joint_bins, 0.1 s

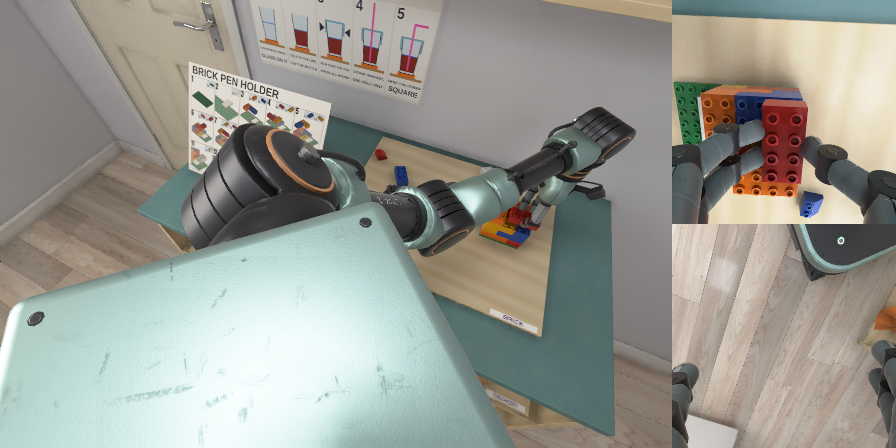R joints -27 19 100 17 -72 -67, 249 -332 653, 0 0 -100, 34 94 0, 126, tips 0 -75 146, 12 74 147, -12 74 147. L joints 45 9 61 6 -105 39, 630 321 917, 1 2 -100, -71 -70 -2, 25, tips 0 21 144, 12 -21 146, -12 -21 147. Torso joints 748. Base. Head 71 55. Camera 77 67 1498, 19 54 -82, 94 -33 0

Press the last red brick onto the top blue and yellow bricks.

128 128 128 128 128 128 255 128 128 128 128 128 128 128 128 128 127 128 127 128 130 128 20 128 128 128 128 128 128 128 128 128 128 128 128 128 128 128
